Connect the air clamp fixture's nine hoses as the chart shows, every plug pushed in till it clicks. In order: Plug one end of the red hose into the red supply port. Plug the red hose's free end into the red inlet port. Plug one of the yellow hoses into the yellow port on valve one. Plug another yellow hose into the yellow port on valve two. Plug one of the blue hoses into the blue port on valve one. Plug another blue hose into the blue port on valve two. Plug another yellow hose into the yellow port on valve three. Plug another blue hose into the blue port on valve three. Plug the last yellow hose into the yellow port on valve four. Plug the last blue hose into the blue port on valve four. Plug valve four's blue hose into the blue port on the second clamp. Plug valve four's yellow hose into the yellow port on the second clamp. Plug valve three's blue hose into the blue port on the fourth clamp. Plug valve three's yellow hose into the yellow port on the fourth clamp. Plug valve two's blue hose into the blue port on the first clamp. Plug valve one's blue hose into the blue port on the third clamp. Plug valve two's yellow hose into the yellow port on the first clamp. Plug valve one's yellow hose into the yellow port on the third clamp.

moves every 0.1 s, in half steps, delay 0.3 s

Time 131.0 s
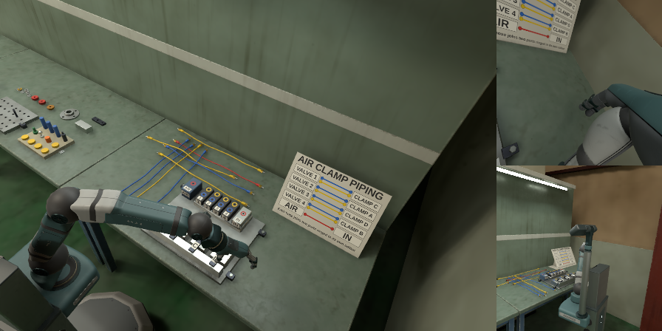C544 R511740379500600500600500496096t515488623i521606624m504606625e394678381

hold
Rm500498500
Ri498500500m500481499
Ri496500500m500456485
Ri495500500m501445462
Rm502458456
Ri498500500m502481468
Rm501495486
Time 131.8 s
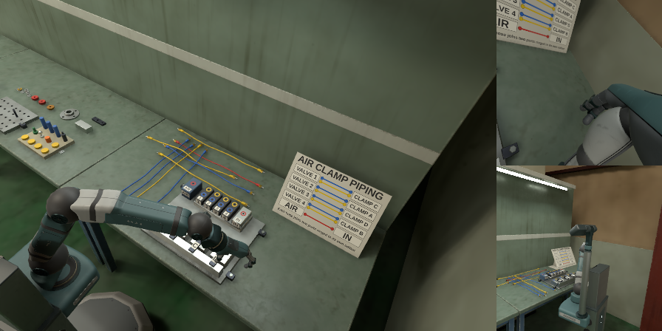C544 R511740379500600500600500496086t515488623i518605624m504573618e394678381

Rm501499493
Rm500500495
R500496500m500500497
R500490500e500490500
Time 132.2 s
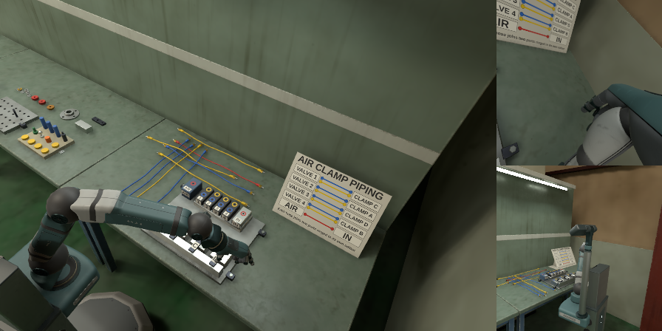C544 R511740379500600500600500496072t515488623i516605624m506544578e394678381

R500480500e500478500
R500468500e500466500
R500460500e500460500
R500452500e500458500
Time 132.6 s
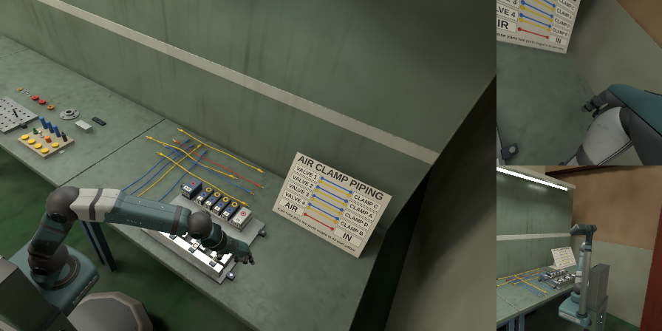C544 R511739379500600500600500496072t515488623i516605624m506544574e394677381

R500450500e500458500
R500454500e500458500
R500458500e500458500
R500458500e500458500
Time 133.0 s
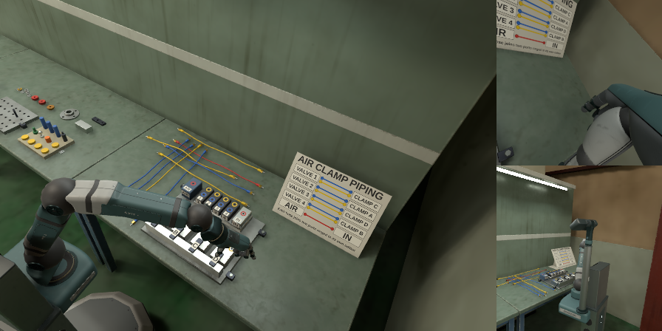C544 R511729379500600500600500496072t515488623i516605624m506544574e394669381

R498458501e500458500
R498458501e500458500
R500456500e500458500
R500460500e500458500
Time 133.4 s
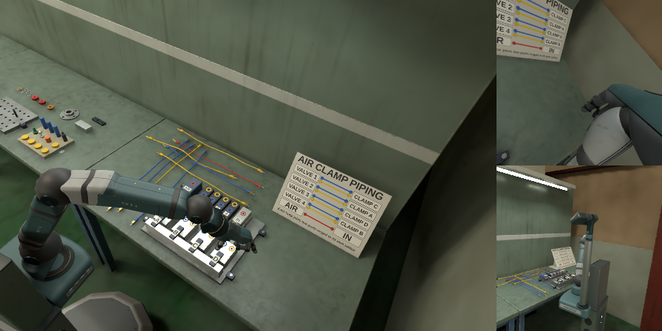C544 R511719379500600500600500496072t515488623i516605624m506544574e394660381

R500460500e500458500
R500458500e500458500
R500458500e500458500
R500458500e500458500
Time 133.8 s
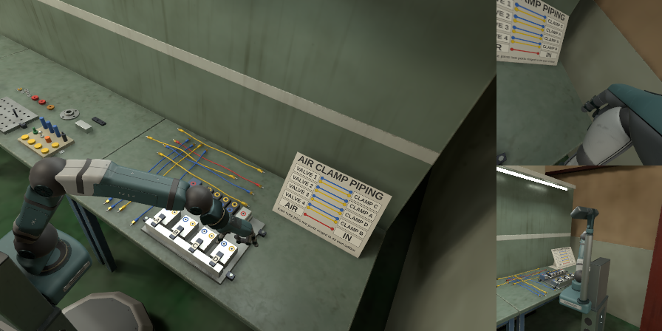C544 R511710379500600500600500496072t515488623i516605624m506544574e394651381

R500460500e500458500
R500460500e500458500
R500458500e500458500
R500458500e500458500
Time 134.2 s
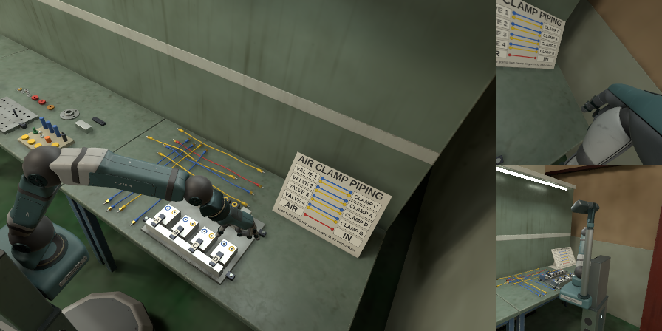C544 R511702379500600500600500496072t515488623i516605624m506544574e394641381

R500460500e500458500
R500466500e500458500
R500476500e500466500
R500488500e500480500
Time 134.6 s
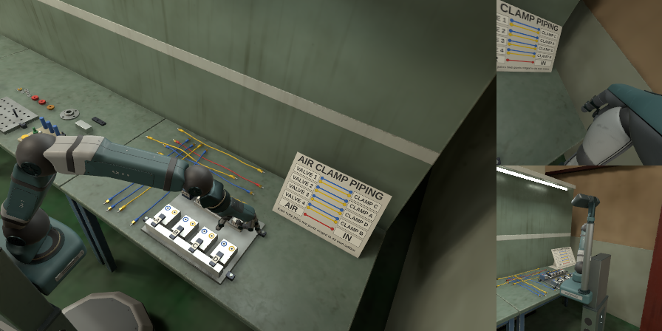C544 R511693379500600500600500496072t515488623i516605624m506544574e394632381

R500496500
hold
hold
hold
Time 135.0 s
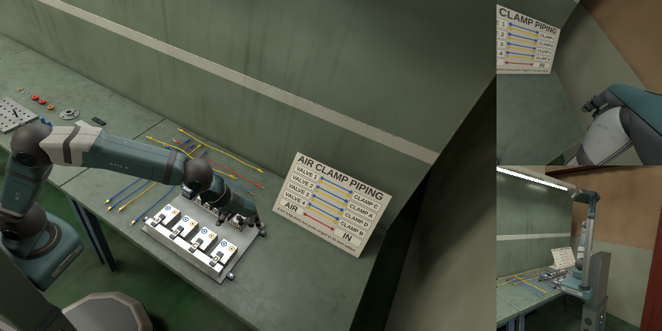C544 R511688379500600500600500496072t515488623i516605624m506544574e394625381

hold
R493504513497494500500t500510501i499490501
R483508531493486498500t500512501i499489501
R477514548491478495500t500513501i500487500
R473516559488474494500t500510497i500487491
R469520565488470494500t500511490i500486485
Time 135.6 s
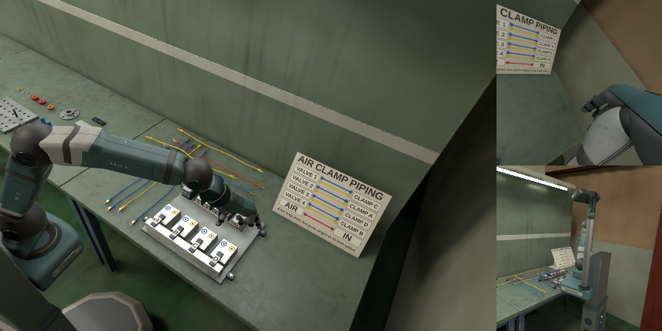C544 R510688380500600499600500498068t515490624i515603625m506544574e394625381

R467522569487468493500t501513483i501489484
R464522571487468493500t500509485i501491490
R464520571487468493500t501511491i502490497
R466520570487468493500t501511496i501494499
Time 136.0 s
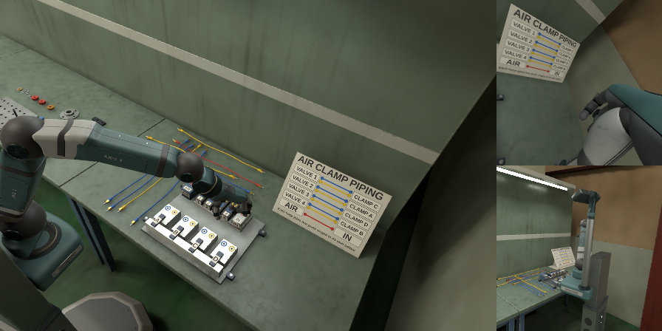C544 R505692391505599491598496517041t515507621i515582617m506544574e388622384

R466522570487468493500t501509499i501495500
R466522570487468493500t500503499i501495498m500500499
R466522570487468493500t500499500i500498500m500500499
R466522570488470491500t500499500m499500500
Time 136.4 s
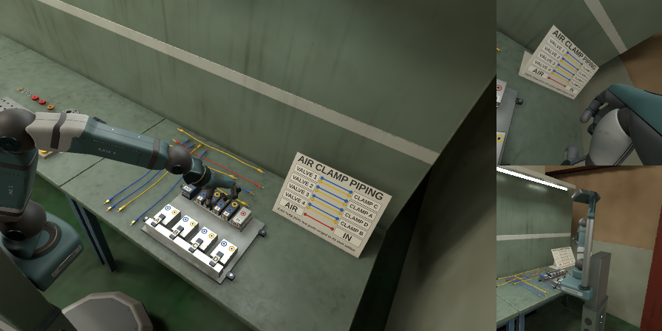C544 R498696406515597482591494541022t517520607i517571608m506544574e382620387

R466522570487468490500t500501500i500497500m499500500
R465522568487468490500t500509497i501491496m500500498
R465522568489470489500t500502500i500501500m501500500
R465522568489470489500
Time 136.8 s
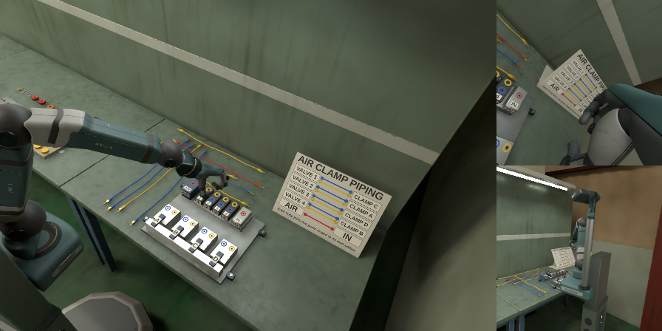C544 R491701420526594477578494562017t517523606i517568607m506544574e378619389

R465522568489468489500m500500502
R465524568489468489500t500498501
R466524567489470489500
R467520561489472489500
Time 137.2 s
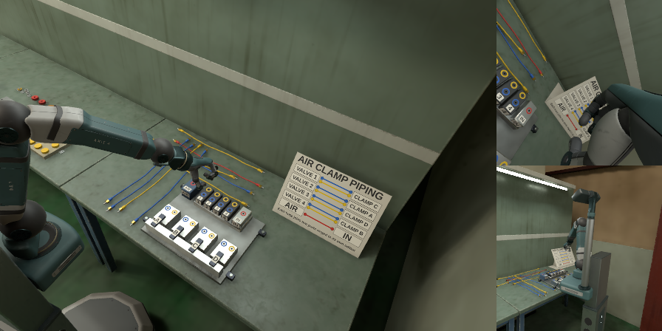C544 R484706434540589476561495579013t517527606i518566607m506543573e376619392

R471518553491476489500
R478514543494482492500
R483510531496488495500
R490504516498494497500
